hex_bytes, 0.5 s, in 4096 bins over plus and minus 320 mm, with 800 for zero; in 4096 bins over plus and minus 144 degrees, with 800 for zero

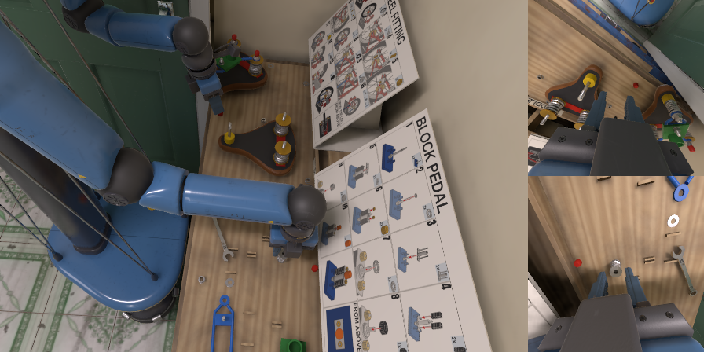R 136 792 289, 0 100 0, -100 0 4, 34. L -51 730 664, 22 97 7, -38 2 92, 35. Base. Camera 865, 9 85 52, 99 -11 0

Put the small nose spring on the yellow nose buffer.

7FE7FC863800800800A3F800800800800800800A0C800800800
